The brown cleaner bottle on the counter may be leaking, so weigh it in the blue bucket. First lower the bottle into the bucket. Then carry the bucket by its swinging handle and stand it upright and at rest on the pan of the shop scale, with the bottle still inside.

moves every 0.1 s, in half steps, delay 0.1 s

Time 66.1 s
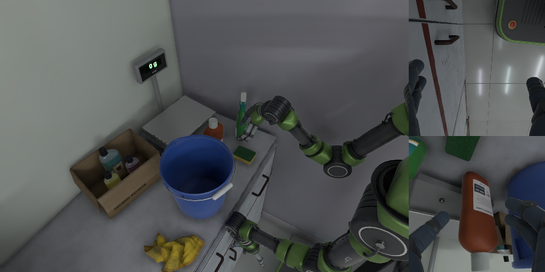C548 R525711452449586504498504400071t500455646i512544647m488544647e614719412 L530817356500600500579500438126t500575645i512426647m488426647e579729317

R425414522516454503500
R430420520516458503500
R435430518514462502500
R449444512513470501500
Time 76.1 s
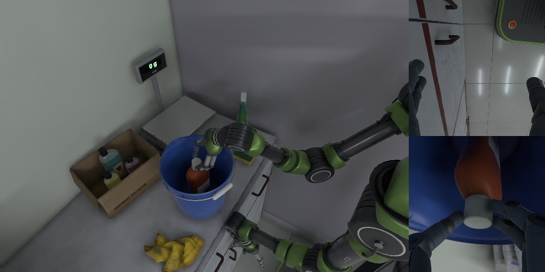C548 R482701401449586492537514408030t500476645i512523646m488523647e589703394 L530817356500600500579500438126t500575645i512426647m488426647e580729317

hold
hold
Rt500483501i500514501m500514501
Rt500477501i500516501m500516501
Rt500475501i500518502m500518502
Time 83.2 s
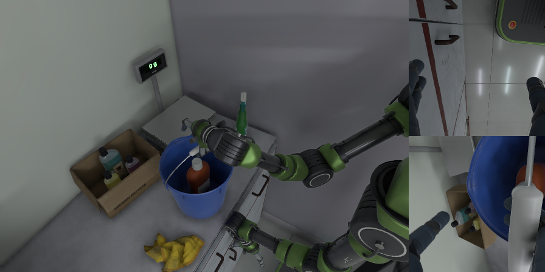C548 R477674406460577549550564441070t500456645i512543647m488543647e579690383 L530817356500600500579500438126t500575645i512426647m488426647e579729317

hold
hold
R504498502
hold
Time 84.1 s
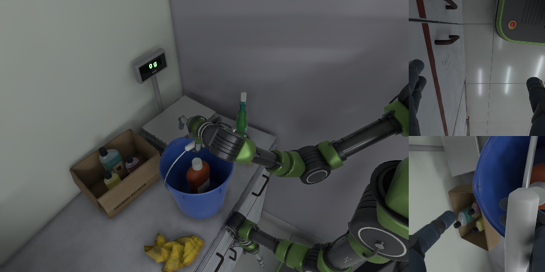C548 R475674409459577549550564441050t500467646i512534647m488534647e578688384 L530817356500600500579500438126t500575645i512426647m488426647e579729317

Rt500525491i500488500m500488500
Rt500522491i500488499m500487499
Rt500518492i500490499m500490499
Rt500516492
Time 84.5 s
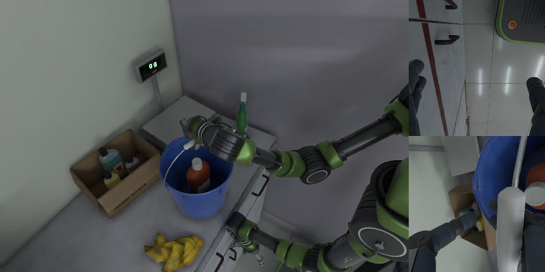C548 R475674409459577549550564441005t500497636i512520647m488520647e578688384 L530817356500600500579500438126t500575645i512426647m488426647e579729317

Rt500515492i500496500m500493499
Rt500514492i500497500m500492499
Rt500512493i500497500m500492499
Ri500499500m500495499
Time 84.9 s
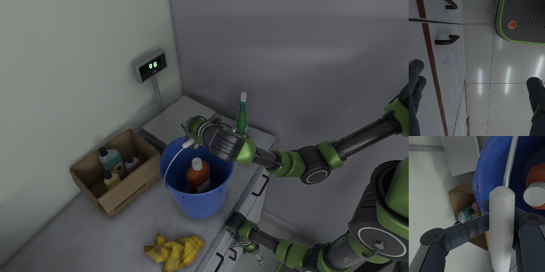C548 R475674409459577549550564441000t500513628i512515647m488513646e578688384 L530817356500600500579500438126t500575645i512426647m488426647e579729317

Rm500498500
Rm500500499
R504492500m500501499
R504486500m500501498
R504472500m500501498
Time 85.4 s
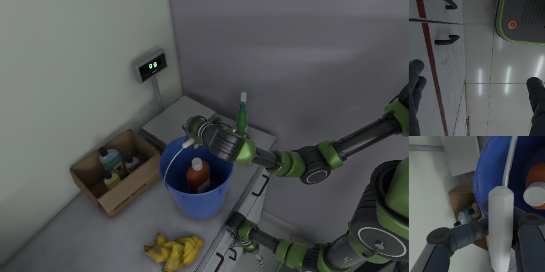C548 R475673409459577549550564441000t500519625i512516647m488515647e578688384 L530817356500600500579500438126t500575645i512426647m488426647e579729317

R504452500t500504496i500497499
R504428502t500506494i500494498m500498499
R507402503t500507492i500489496m500494500
R509380508t500507491i500485495m500491501
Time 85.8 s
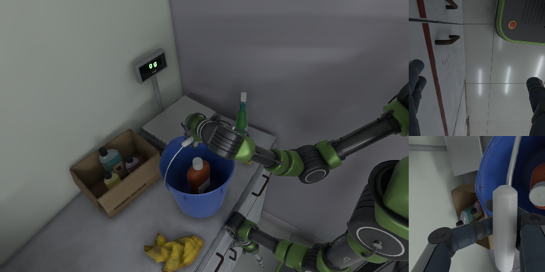C548 R474667409459576550549565442000t500521624i512519647m488519646e575685384 L530817356500600500579500438126t500575645i512426647m488426647e580729317

R509374519t500507490i500484494m500492501
R507378534496498498500
R506390546
R504406561498496499500
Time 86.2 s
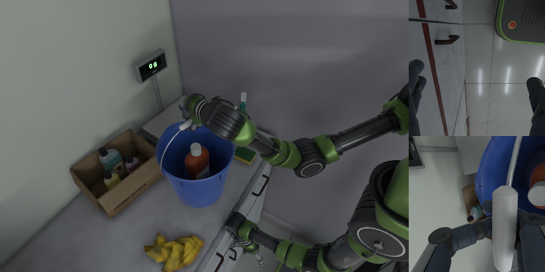C548 R474651412458576550549565442000t500521624i512515645m488519648e571677384 L530817356500600500579500438126t500575645i512426647m488426647e580729317

R505422574500496500500
R503442587500496500500
R503460597500494500500
R502474610502494501500
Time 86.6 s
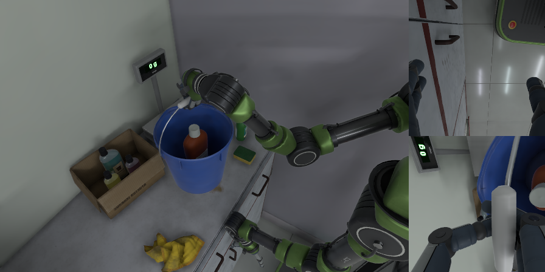C548 R473639423457575550550566444000t500521623i512514645m488518648e567670391 L530817356500600500579500438126t500575645i512426647m488426647e580729317

R500484618501494503500
R495488625501494503500
R493490626501494503500
R490488627501492503500t500501499i500501502m500495497
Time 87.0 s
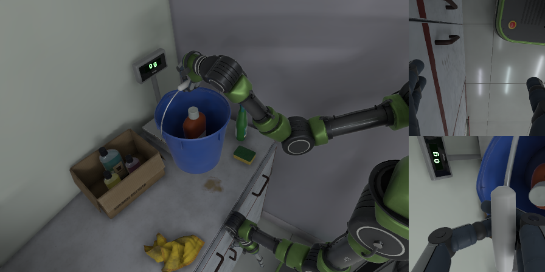C548 R472637443454574550550568447000t500521623i512514645m488518648e567670402 L530817356500600500579500438126t500575645i512426647m488426647e580729317

R486488625501492503500t500502499i500501503m500494496
R483488624501492503500i500499503m500493496
R478488624501494503500t500504496i500496502m500489495
R477486623501494503500t500505494i500491500m500487496
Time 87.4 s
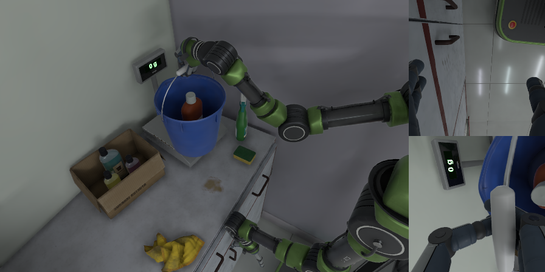C548 R468637467450571549551570451000t500520625i512519649m488517646e568667418 L530817356500600500579500438126t500575645i512426647m488426647e580729317

R474486620501494503500t500506492i500487496m500486496
R474488613501494503500
R475488602501494503500
R478490591501494503500
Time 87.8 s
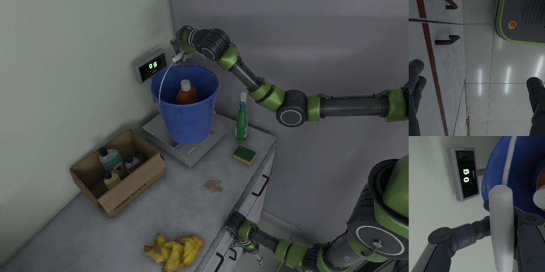C548 R462637485448570549551572453000t500520625i512516648m488514645e568661427 L530817356500600500579500438126t500575645i512426647m488426647e580729317

R481492577t500503497i500498498m500502503
R485498563499496502500t500504495i500498497
R488502552t500506494m500501503
R493506536500496500500t500507492i500495497m500494500
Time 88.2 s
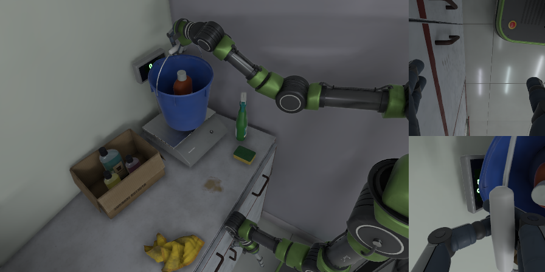C548 R458637500445568549551573455000t500520625i512517647m488519648e569652434 L530817356500600500579500438126t500575645i512426647m488426647e580729317

R498508525t500507491i500492498m500488497
R501506513t500507491i500489499m500486496
R504502506
R506496501
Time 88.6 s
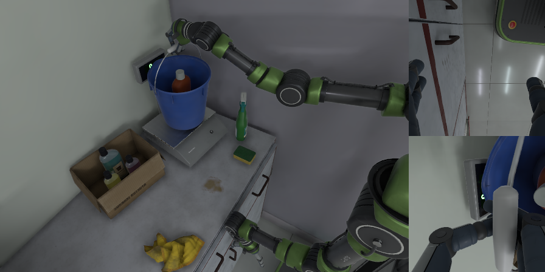C548 R455641506444567548552574457000t500521624i512517646m488518648e569649438 L530817356500600500579500438126t500575645i512426647m488426647e580729317

R508492497t500501499i500497500
Rt500501498i500496500
Rt500502496i500494499
Rt500504493i500491497
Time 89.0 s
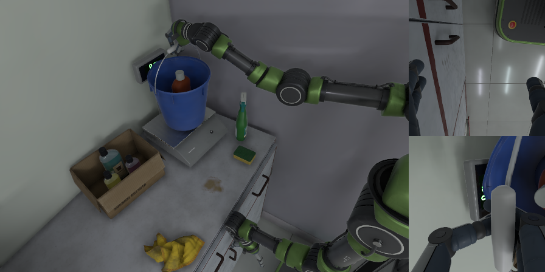C548 R455641507444567548551574457000t500520625i512517648m488517648e570649438 L530817356500600500579500438126t500575645i512426647m488426647e580729317

Rt500506491i500489496
Rt500507489i500488495
hold
R511488494
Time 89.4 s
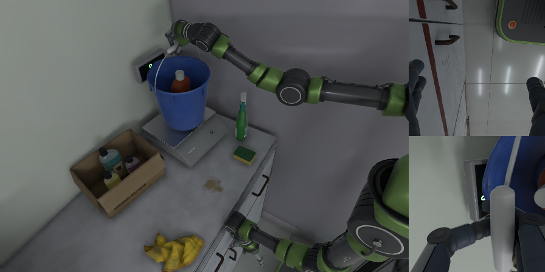C548 R455641507444567548551574457000t500520624i512515646m488516648e570649438 L530817356500600500579500438126t500575645i512426647m488426647e580729317

R513486490
R513486490
hold
hold
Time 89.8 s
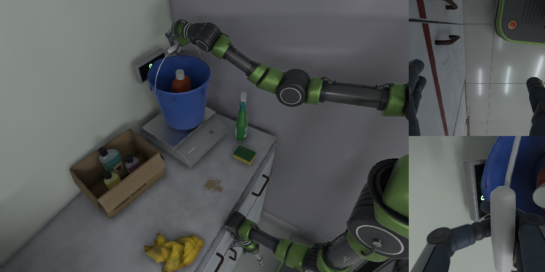C548 R455641506444567548551574457000t500520623i512513645m488516648e570649438 L530817356500600500579500438126t500575645i512426647m488426647e580729317

hold
R510492493
R509498495
R509504495
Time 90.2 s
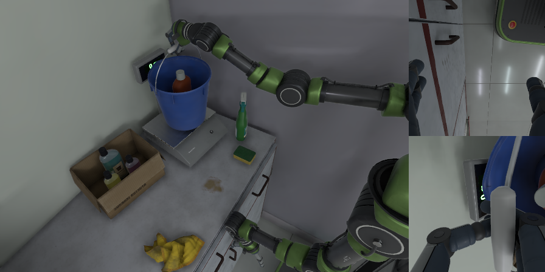C548 R455641506444567548551574457000t500520623i512513645m488516648e570650437 L530817356500600500579500438126t500575645i512426647m488426647e580729317

R509510495
R509512495
R509512495
R509508495
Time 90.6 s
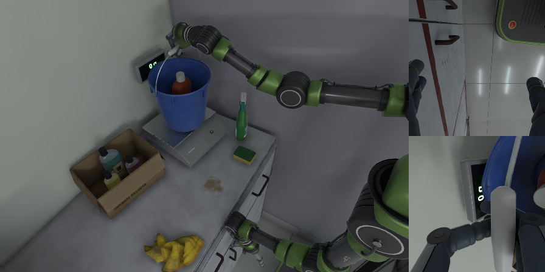C548 R455644506444567548551574457000t500520623i512513645m488516648e570652437 L530817356500600500579500438126t500575645i512426647m488426647e580729317

R509504495
R509500495
hold
R509498495497500497500
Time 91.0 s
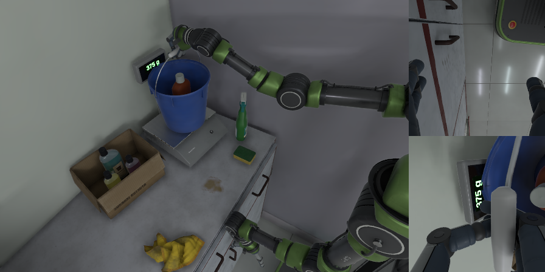C548 R456646506444567548551574457000t500520622i512512645m488515647e570653437 L530817356500600500579500438126t500575645i512426647m488426647e580729317

R506496496
hold
hold
hold
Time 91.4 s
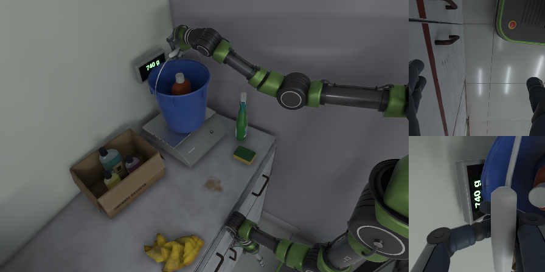C548 R456646506444568548552574457000t500521622i512512645m488514647e570652437 L530817356500600500579500438126t500575645i512426647m488426647e580729317

R516504488501500503500t500501501i500501501m500497499
R529506480t500500501i500500501m500500501
R539512471t500499500i500501500m500502500
R543514467t500492504i500504500m500504500
